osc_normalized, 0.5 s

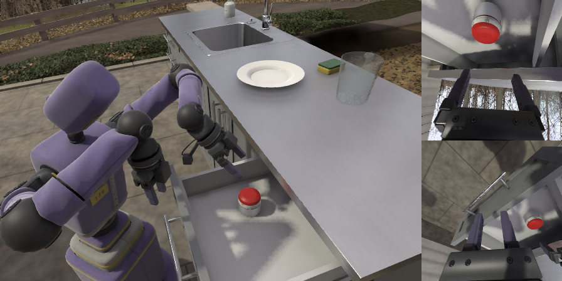R 344 -25 949, 5 0 -100, -15 99 0, 28. L 462 163 923, 62 17 -76, -27 96 0, 68. Camera 666 -323 1398, -40 69 -60, 89 45 -7

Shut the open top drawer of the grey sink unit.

[-0.208, -0.042, -0.612, 0.048, -0.135, 0.471, 0.99, -0.389, 0.487, 0.222, 0.000, 0.000, 0.000, -1.00]
